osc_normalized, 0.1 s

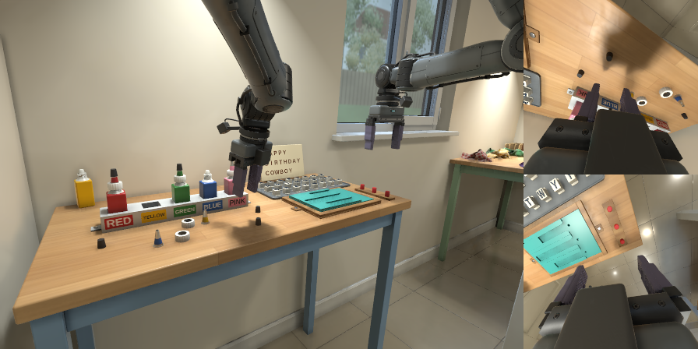R 219 -251 180, 0 0 -100, 0 -100 0, 94. L 147 220 90, 19 10 -98, -52 85 -1, 40. Base. Camera -459 378 269, 93 -30 -22, -31 -95 2

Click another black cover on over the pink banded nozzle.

[0.000, 0.000, 0.000, 0.000, 0.000, 0.000, -1.00, -0.035, -0.056, -0.066, -0.064, 0.065, 0.194, 0.14, 0.000, 0.000, 0.000]
